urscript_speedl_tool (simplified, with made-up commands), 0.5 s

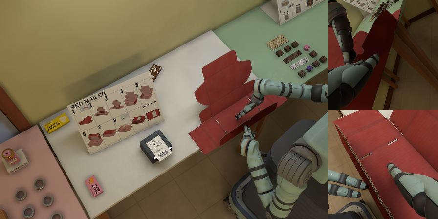R 426 1569 805, 29 69 -66, -73 61 31, 27, tips 46 88 62, 23 119 83, 0 134 79. L 383 1589 690, 0 100 2, -13 2 -99, 24, tips 46 -87 62, 22 -120 81, 7 -127 87. Base. Camera 2404, -1 87 49, 100 1 0

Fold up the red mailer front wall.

right: speedl(in_tool([0.000, 0.002, -0.001, 0.00, 0.00, 0.00]), a=5)
right: rq_move(218)
right: set_thumb([0.000, 0.000, 0.000])
right: set_index([0.000, 0.000, 0.000])
right: set_middle([0.006, -0.008, 0.006])
left: speedl(in_tool([-0.041, -0.038, 0.013, -0.23, -0.02, 0.00]), a=5)
left: rq_move(170)
left: set_thumb([0.000, 0.000, 0.000])
left: set_index([0.000, 0.000, 0.000])
left: set_middle([-0.005, -0.004, -0.004])
set_base([0.000, 0.000, 0.000])
